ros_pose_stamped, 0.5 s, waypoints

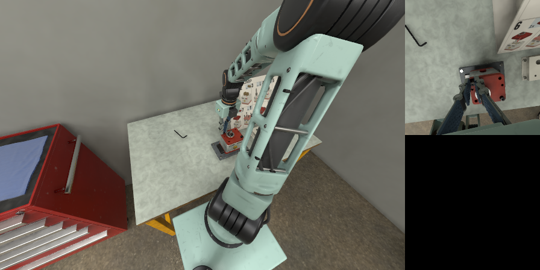R 391 -187 134, 1 1 -100, 10 -99 -1, 13. Base. Camera -9 105 661, 59 -25 -76, -39 -92 0
pose: {position: {x: 0.3913, y: -0.1873, z: 0.1337}, orientation: {x: -0.999, y: -0.050, z: -0.003, w: 0.003}}
gripper: {position: 0.0128}
base: {forward: 0.0000, left: 0.0000, turn_left: 0.000}

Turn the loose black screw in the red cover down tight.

pose: {position: {x: 0.3887, y: -0.1831, z: 0.1340}, orientation: {x: -0.863, y: -0.506, z: -0.001, w: 0.000}}
gripper: {position: 0.0166}
base: {forward: 0.0002, left: 0.0002, turn_left: 0.000}
